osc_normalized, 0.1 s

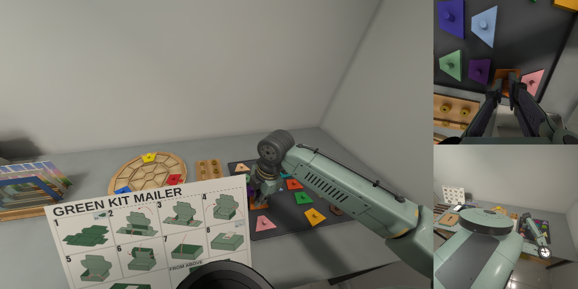R 548 -101 860, 0 0 -100, -87 -50 0, 11. Base. Camera 240 10 1353, 76 10 -64, 12 -99 0

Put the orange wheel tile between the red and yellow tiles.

[0.034, 0.079, 0.055, 0.000, 0.000, 0.000, 0.99, 0.000, 0.000, 0.000]
